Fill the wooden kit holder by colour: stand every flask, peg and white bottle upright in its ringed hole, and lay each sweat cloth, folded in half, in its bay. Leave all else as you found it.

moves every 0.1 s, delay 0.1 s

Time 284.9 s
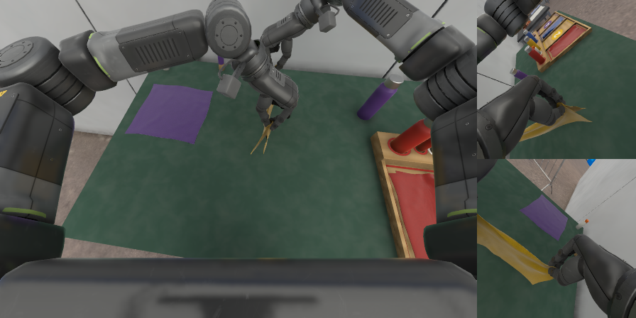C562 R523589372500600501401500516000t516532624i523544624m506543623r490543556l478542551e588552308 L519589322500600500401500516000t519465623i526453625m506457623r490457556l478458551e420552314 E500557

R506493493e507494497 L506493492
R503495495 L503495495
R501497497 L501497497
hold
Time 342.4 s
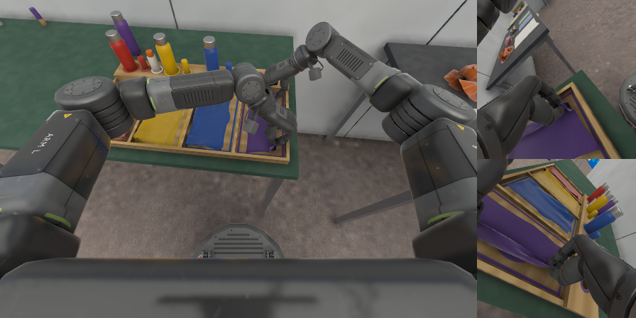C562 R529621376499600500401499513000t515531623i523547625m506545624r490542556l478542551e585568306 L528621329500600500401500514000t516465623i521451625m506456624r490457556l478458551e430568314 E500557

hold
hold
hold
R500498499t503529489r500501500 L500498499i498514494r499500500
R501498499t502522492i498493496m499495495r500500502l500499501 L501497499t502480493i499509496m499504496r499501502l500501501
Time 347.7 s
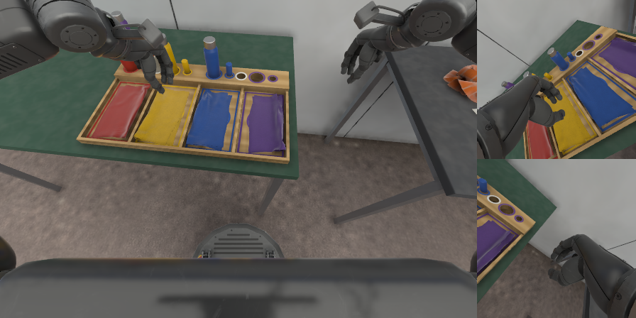C562 R573581356500600500510500600020t515530624i524565625m506565625r490540566l479539559e624546274 L449581348500600500481500402020t515471624i524436625m506435625r490460566l478461559e376542285 E500557

R509497494500512500500 L478496504500489500500
R505498496500507500500 L486497501500493500500
R502498497 L494498500
R501498498500501499500 L498499499
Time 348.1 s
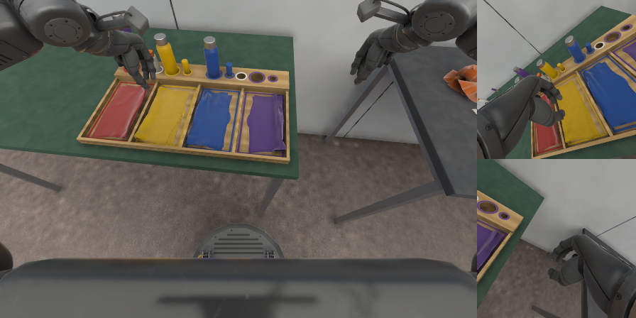C562 R577580354499600500527500596020t515530624i524565625m506565625r490540566l479539559e625546273 L440580351500600500498500400020t515471624i524436625m506435625r490460566l478461559e374542282 E500557

hold
L500499499
hold
hold
hold
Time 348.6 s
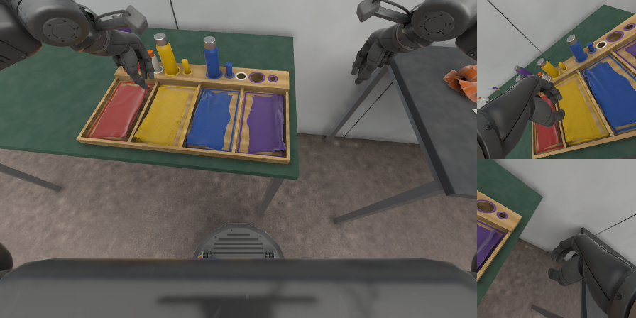C562 R577580354500600500527500596020t515530624i524565625m506565625r490540566l479539559e625545273 L439579351500600500498500400020t515471624i524436625m506435625r490460566l478461559e374542281 E500557

L501499499
hold
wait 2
B500501500
B502503501
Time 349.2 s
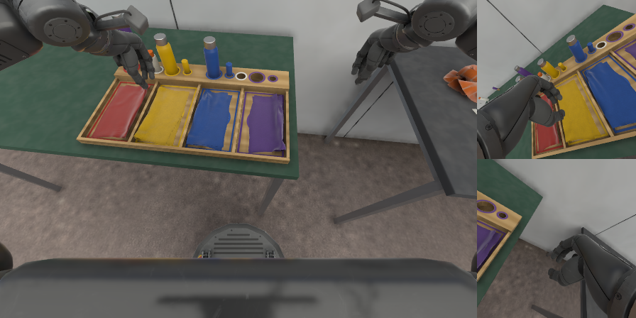C562 R577580354500600500527500596020t515530624i524565625m506565625r490540566l479539559e625545273 L439580351500600500498500400020t515471624i524436625m506435625r490460566l478461559e374542282 E500557

R499499499 B504507502
B507511503
B509515503
B511518504
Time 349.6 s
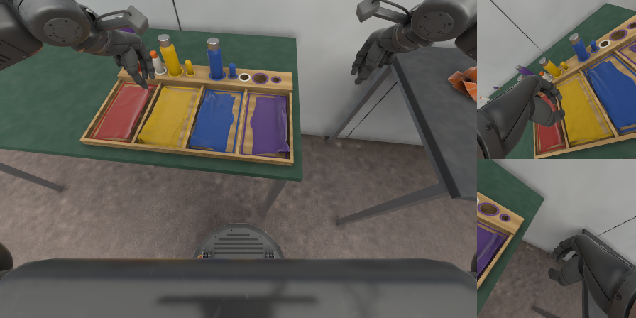C562 R577580354500600500527500596020t515530624i524565625m506565625r490540566l479539559e625545273 L439579351500600500498500400020t515471624i524436625m506435625r490460566l478461559e374542282 E500557

B513522506
B515525507
B517528507
B519532508
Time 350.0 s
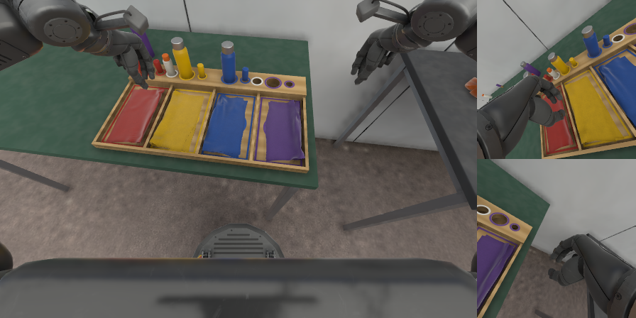C562 R577580354500600500527500596020t515530624i524565625m506565625r490540566l479539559e626545272 L439579351500600500498500400020t515471624i524436625m506435625r490460566l478461559e375542281 E500557

B520535509
B522538509
B524541510
B526545511
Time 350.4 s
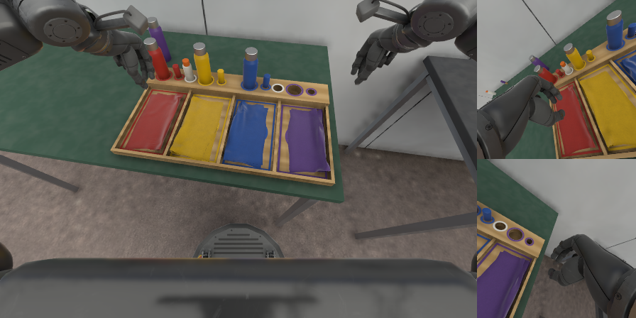C562 R577580354500600500527500596020t515530624i524565625m506565625r490540566l479539559e627545272 L439579351500600500498500400020t515471624i524436625m506435625r490460566l478461559e376542281 E500557

B527546512
B529549513
B530552513
B532555513
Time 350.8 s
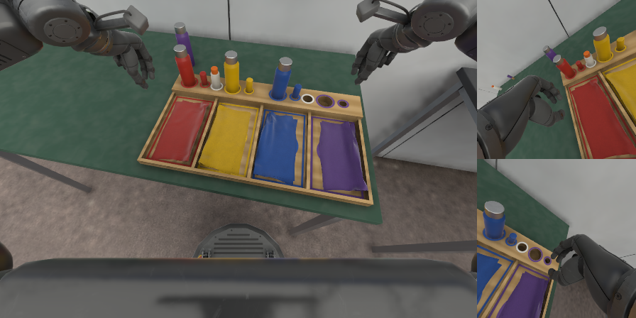C562 R577580354500600500527500596020t515530624i524565625m506565625r490540566l479539559e627545271 L439579351500600500498500400020t515471624i524436625m506435625r490460566l478461559e376542281 E500557

B533557514
B533557515
B535559515
B536562515
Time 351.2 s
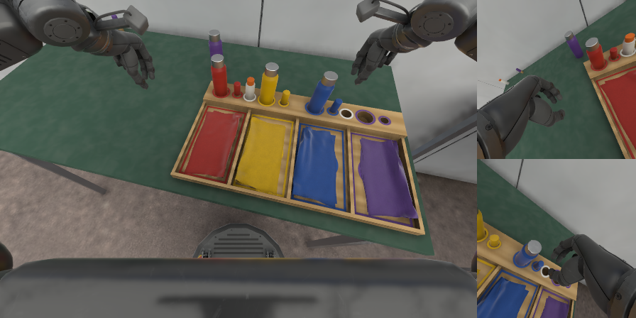C562 R577580354500600500527500596020t515530624i524565625m506565625r490540566l479539559e628545271 L439580351500600500498500400020t515471624i524436625m506435625r490460566l478461559e377542280 E500557

B536562515
B537563516
B537564516
B538566517
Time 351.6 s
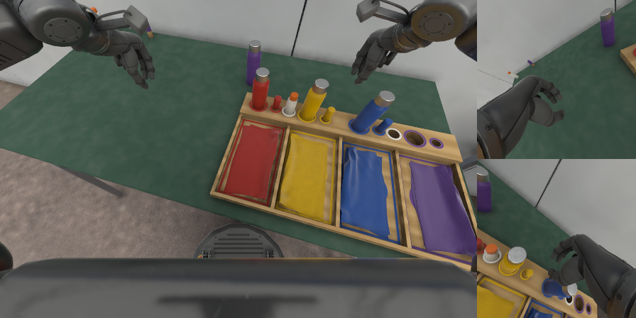C562 R577580354500600500527500596020t515530624i524565625m506565625r490540566l479539559e628545270 L440580351500600500498500400020t515471624i524436625m506435625r490460566l478461559e378542280 E500557

B538566517
B538566517
B538566516
B538566516
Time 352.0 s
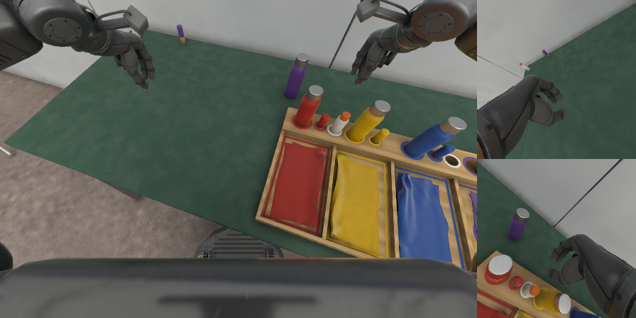C562 R577580354500600500527500596020t515530624i524565625m506565625r490540566l479539559e628545270 L439580351500600500498500400020t515471624i524436625m506435625r490460566l478461559e378542280 E500557

B537564516
B538565516
B538564516
B536563516
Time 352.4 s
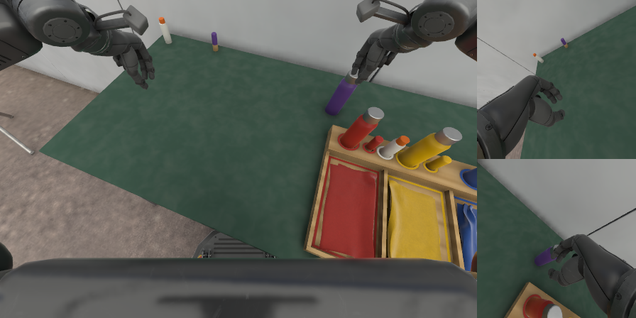C562 R577580354500600500527500596020t515530624i524565625m506565625r490540566l479539559e628545270 L439579351500600500498500400020t515471624i524436625m506435625r490460566l478461559e377542280 E500557

B535561516
B535560515
B534558514
B534558514
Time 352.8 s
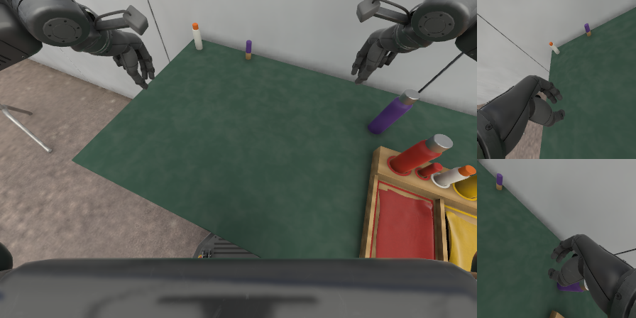C562 R577580353500600500527500596020t515530624i524565625m506565625r490540566l479539559e628545270 L440580351500600500498500400020t515471624i524436625m506435625r490460566l478461559e377542280 E500557

B532555514
B530552513
B530551513
B528548512
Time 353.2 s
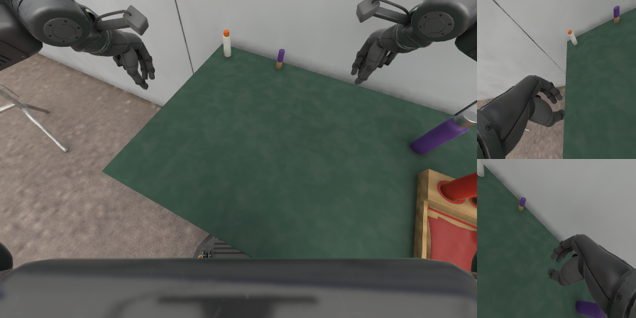C562 R577580353500600500527500596020t515530624i524565625m506565625r490540566l479539559e628545271 L440580350500600500498500400020t515471624i524436625m506435625r490460566l478461559e377542280 E500557

B526545511
B525543511
B524540510
B521536509
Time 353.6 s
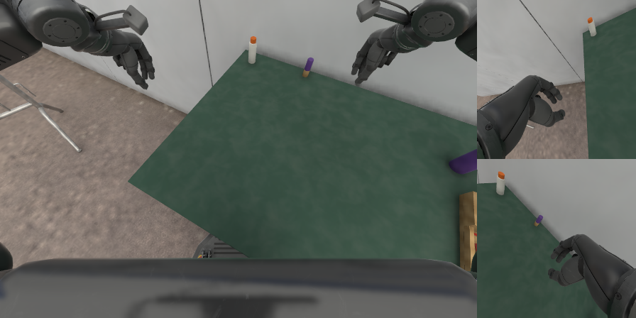C562 R577580354500600500527500596020t515530624i524565625m506565625r490540566l479539559e627545271 L440580351500600500498500400020t515471624i524436625m506435625r490460566l478461559e376542281 E500557

B520533508
B518530508
B516527507
B513523506
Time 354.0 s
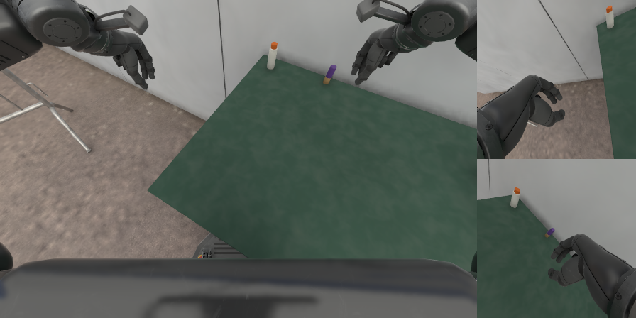C562 R577580353500600500527500596020t515530624i524565625m506565625r490540566l479539559e625545273 L440580350500600500498500400020t515471624i524436625m506435625r490460566l478461559e374542281 E500557

B511519505
B510516504
B508512503
B505508502
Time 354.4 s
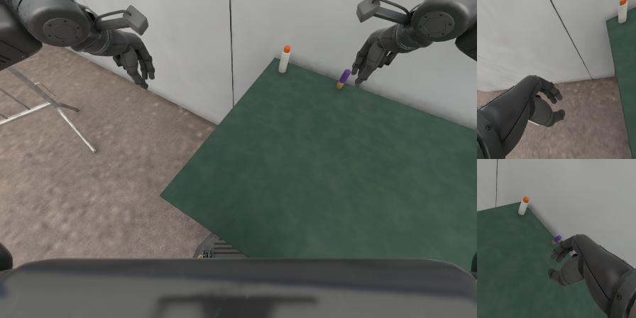C562 R577580354500600500527500596020t515530624i524565625m506565625r490540566l479539559e626545273 L440579351500600500498500400020t515471624i524436625m506435625r490460566l478461559e375542281 E500557

B503505501
hold
hold
hold
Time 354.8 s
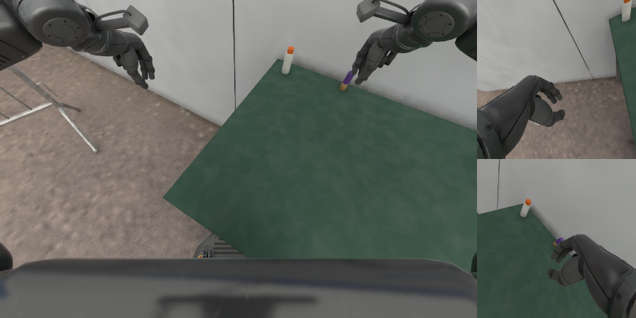C562 R577580353500600500527500596020t515530624i524565625m506565625r490540566l479539559e625545273 L440580351500600500498500400020t515471624i524436625m506435625r490460566l478461559e374542281 E500557

hold
hold
hold
hold
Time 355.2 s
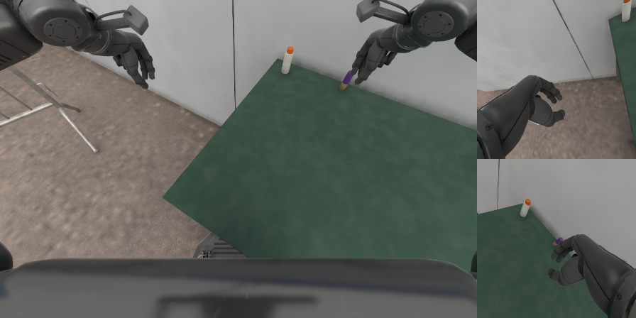C562 R577580354500600500527500596020t515530624i524565625m506565625r490540566l479539559e625545273 L440580351500600500498500400020t515471624i524436625m506435625r490460566l478461559e374542282 E500557

hold
R501499501t500494500i500505500m500505500
R503501503500501500500t500493500i500507500m500507500
R504503507501502500500
R506504511501503499500
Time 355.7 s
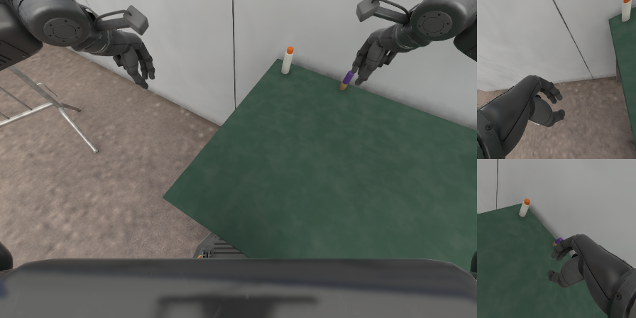C562 R578581355500600500528500596031t515524624i524570625m506570625r490540566l479539559e624546274 L439580351500600500498500400020t515471624i524436625m506435625r490460566l478461559e374542282 E500557

R509506517501504499500
R512508521502505499500
R514510524502506499500
R515510526503506499500
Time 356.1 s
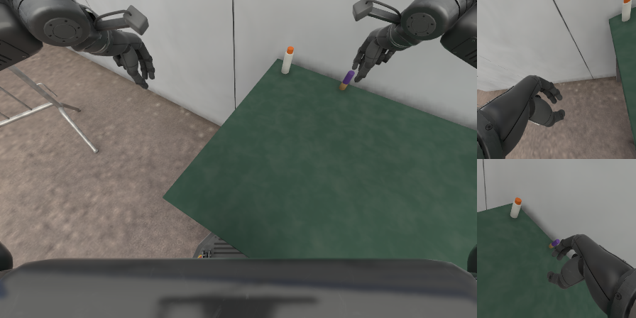C562 R582584363501600502534498594034t515523624i524572625m506572625r490540566l479539559e623547277 L439580351500600500498500400020t515471624i524436625m506435625r490460566l478461559e374542282 E500557

R515510526503506499500
R515510526503506499500
R515510526502506499500
R515510527502506499500e489501514
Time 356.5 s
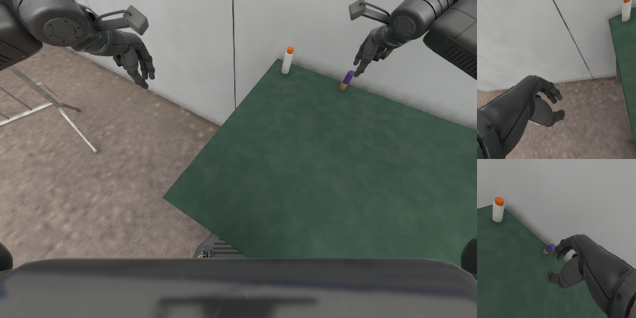C562 R589589374503600505542495590034t515523624i524572625m506572625r490540566l479539559e619549282 L439580351500600500498500400020t515471624i524436625m506435625r490460566l478461559e374542282 E500557

R515510527503507499500
R514510526503507499500
R514512526503506499500
R514514524503505499500
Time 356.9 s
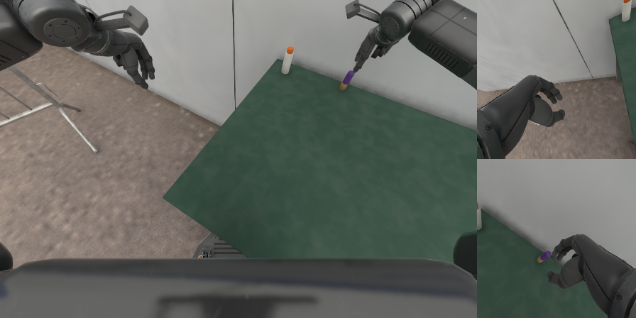C562 R595594386504600507551492586034t515523624i524572625m506572625r490540566l479539559e614550288 L439580351500600500498500400020t515471624i524436625m506435625r490460566l478461559e374542281 E500557

R513516521502503499500
R511516518
R509514514
R506512510
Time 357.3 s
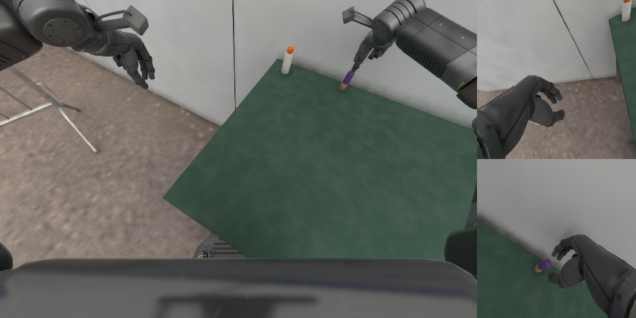C562 R601601395505599509554490584034t515523624i524572625m506572625r490540566l479539559e609554293 L439580351500600500498500400020t515471624i524436625m506435625r490460566l478461559e374542281 E500557

R504508505
R502504503
hold
hold
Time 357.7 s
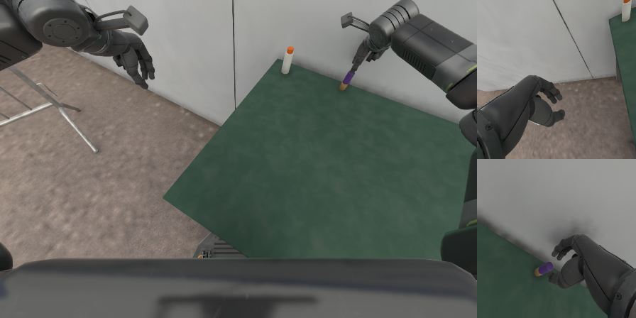C562 R602604398505599509554490584034t515523624i524572625m506572625r490540566l479539559e607556295 L439580350500600500498500400020t515471624i524436625m506435625r490460566l478461559e374542281 E500557

R500499499
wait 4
R500499499
hold
hold
R501500499
R501502500
R502507501500501500500
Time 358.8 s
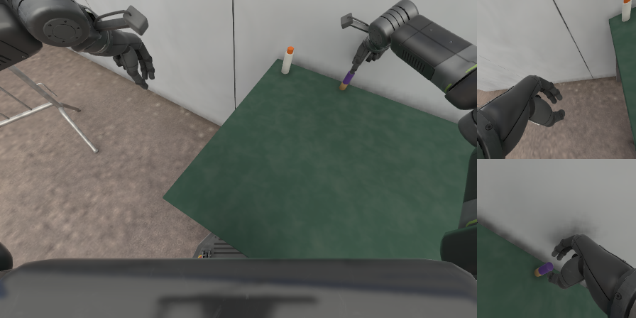C562 R603605398506599509554489584034t515523624i524572625m506572625r490540566l479539559e606556296 L439580351500600500498500400020t515471624i524436625m506435625r490460566l478461559e374542281 E500557

R502510501
R502512500
R501511500
R500512499
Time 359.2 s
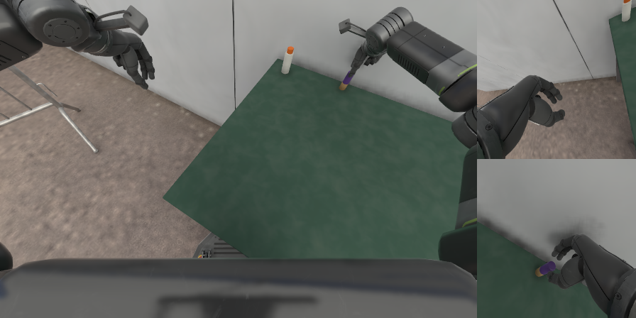C562 R603609399506599509554490583034t515523624i524572625m506572625r490540566l479539559e606558296 L439580351500600500498500400020t515471624i524436625m506435625r490460566l478461559e374542281 E500557

R500512499e498502502
R500509499
R500504499
hold
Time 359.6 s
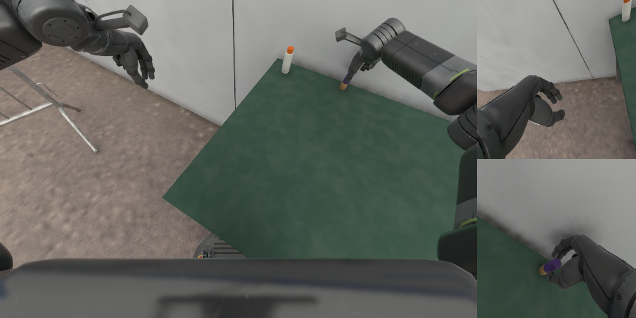C562 R603614399506599509554490583034t515523624i524572625m506572625r490540566l479539559e605559296 L439579350500600500498500400020t515471624i524436625m506435625r490460566l478461559e374542281 E500557

hold
hold
Rt500505500i500496500m500495500
hold
Ri500496500m500495500
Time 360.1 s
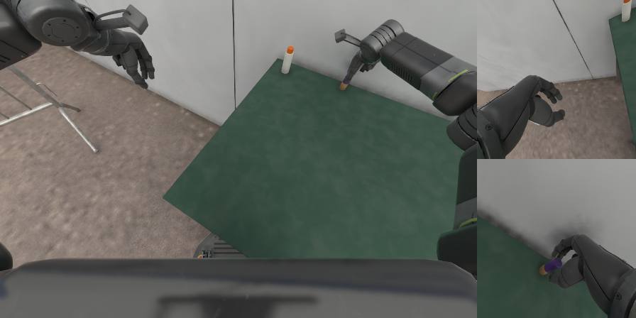C562 R603615399506599509554490583030t515525624i524570625m506569626r490540566l479539559e605559296 L439579350500600500498500400020t515471624i524436625m506435625r490460566l478461559e374542281 E500557

Rt500503500i500496500m500494499
Rt500503500i500496500m500495500
Ri500496500m500495500
Rt500503500i500496500m500495500
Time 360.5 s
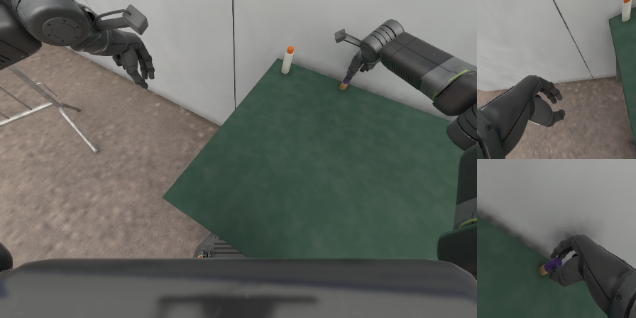C562 R603615399506599509554490583021t515529624i524565625m506563625r490540566l479539559e605559296 L439579350500600500498500400020t515471624i524436625m506435625r490460566l478461559e374542281 E500557

Rt500498500i500495500m500501500
Ri500495500
Rt500504499i499499500m500497499
Rt501513497i499498499m500493498r500500498l500501499
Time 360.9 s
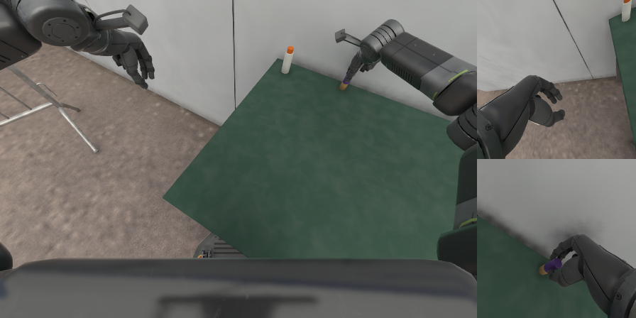C562 R604615399506599509554490583021t515526624i524561626m506563626r490540566l479539559e605559296 L439579350500600500498500400020t515471624i524436625m506435625r490460566l478461559e374542281 E500557

Rr500500497l501500497
Rt501510498m500495498l501501497
Rt501510498i499496499r500500497
Rt501511497i499494498m499493497r500500497l501501498
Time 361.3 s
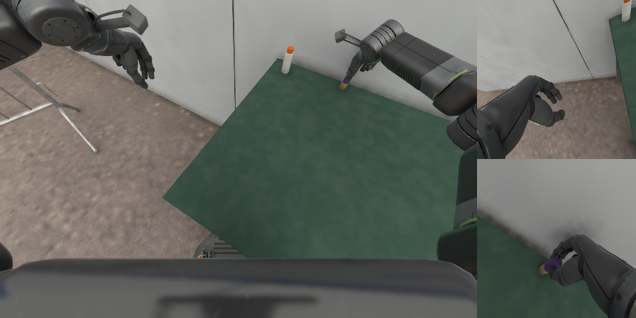C562 R603615399506599509554490583017t515529624i524562626m507561626r490540563l479539556e605559296 L439579350500600500498500400020t515471624i524436625m506435625r490460566l478461559e374542281 E500557

Rt501512497l500500498
Rr500500497l500500498
R500497499l500500498
R500494499t500512497m500494498r500501497l500501498
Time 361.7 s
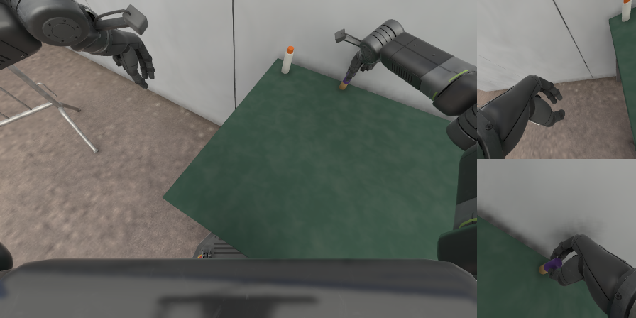C562 R603615398506599509554490583017t516530624i524562625m506560625r490540560l479540554e605559296 L439579350500600500498500400020t515471624i524436625m506435625r490460566l478461559e374542281 E500557

R499488498
R499481498
R497474496i499495499r500501498l500501498
R494468493
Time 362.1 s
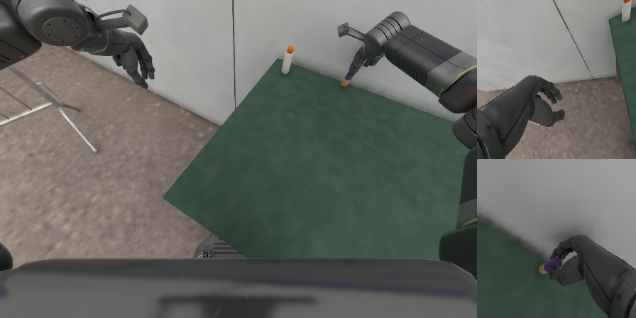C562 R603609398506599509554489583017t515530624i524562625m506561625r490541558l478541552e606558296 L439579350500600500498500400020t515471624i524436625m506435625r490460566l478461559e374542281 E500557

R490465488500497500500
R486467484500492500500t500511497i499495498r500502499
R483471480500489500500t500512497i499494498m500493497
R481474478499488500500t500514496
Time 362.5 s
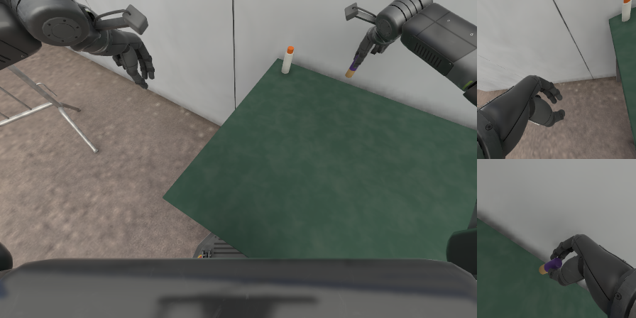C562 R598596393505599510548489587017t515530624i524562625m506561626r490542556l478542551e610553292 L440579350500600500498500400020t515471624i524436625m506435625r490460566l478461559e374542281 E500557

R479476477499488500500t501516495i499493497m500492496e513489486
R478477477500488500500e511489488
R478477476500488500500
R478477476499488501500t501516495i499493498
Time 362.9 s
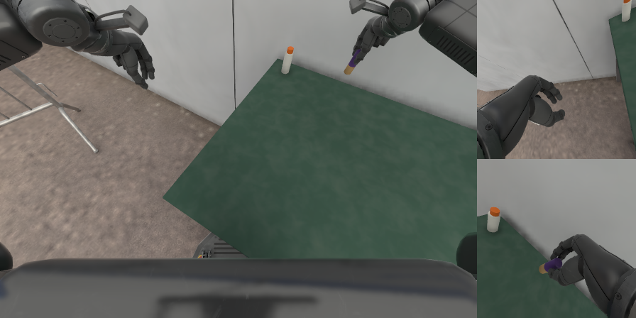C562 R588585383504599511530489595016t515530624i524562625m506560625r490543556l478542551e617548285 L439580351500600500498500400020t515471624i524436625m506435625r490460566l478461559e374542281 E500557

R478477477499488501500
R478476477500488500500
R479477477500488500500
R479476477500488500500
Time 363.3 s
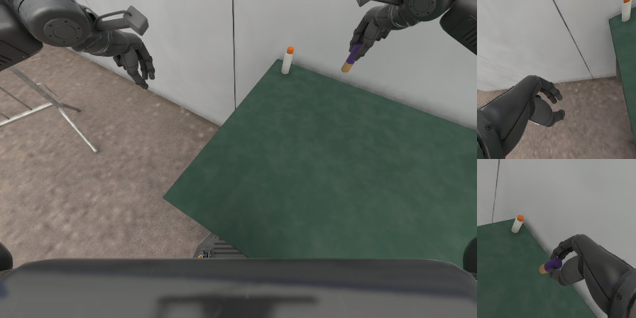C562 R580577375502599511515489598016t515530624i524562625m506561625r490543556l478542551e620546281 L439580351500600500498500400020t515471624i524436625m506435625r490460566l478461559e374542281 E500557

R480478479499489500500
R483482482499491501500
R488486487500493501500
R493491491500496500500
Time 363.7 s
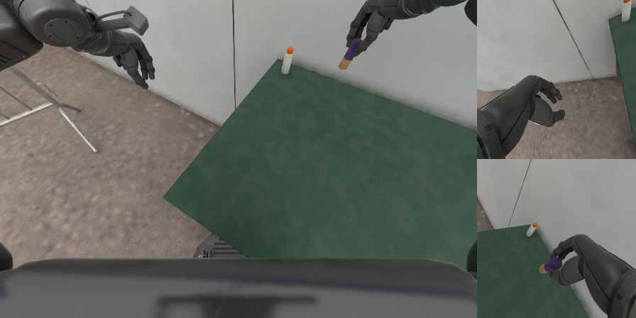C562 R572569367500599511501489599016t515530624i524562625m506561625r490543556l478542551e621544279 L440580351500600500498500400020t515471624i524436625m506435625r490460566l478461559e374542282 E500557

R496495495500498500500
hold
hold
hold
B500500497
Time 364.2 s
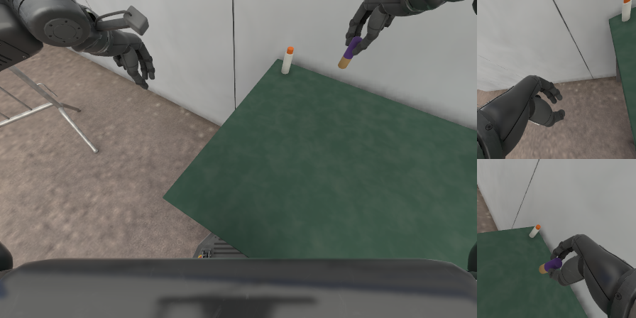C562 R571567365500599511498489599016t515530624i524562625m506561625r490543556l478542551e622543278 L439580351500600500498500400020t515471624i524436625m506435625r490460566l478461559e374542282 E500557

B500499489
B501499478
B501498467
R501499499 B501497455
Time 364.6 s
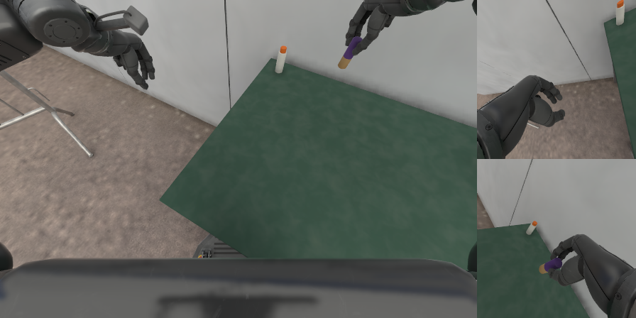C562 R571567365500599511498489599016t515530624i524562625m506561625r490543556l478542551e621543280 L440580351500600500498500400020t515471624i524436625m506435625r490460566l478461559e373543280 E500557

B501497446
B501497438
B501496431
B502495425
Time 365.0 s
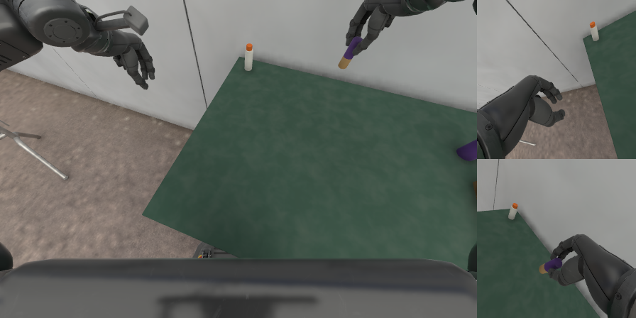C562 R571567365500599511498489599016t515530624i524562625m506561625r490543556l478542551e620543281 L440580351500600500498500400020t515471624i524436625m506435625r490460566l478461559e372542278 E500557

B502495423
B501495421
B501496422
B502496424
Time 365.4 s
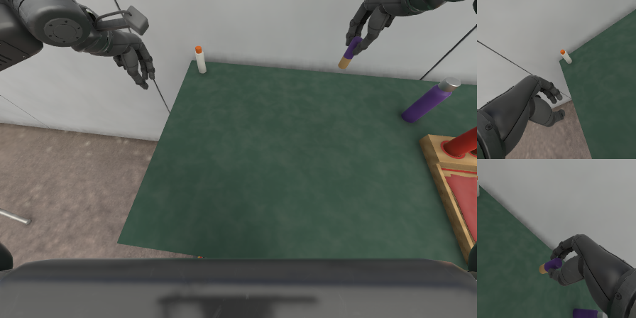C562 R571567365500599511498489599016t515530624i524562625m506561625r490543556l478542551e620543281 L439580351500600500498500400020t515471624i524436625m506435625r490460566l478461559e372542277 E500557

B502496428
B501496436
B501496441
B501497451
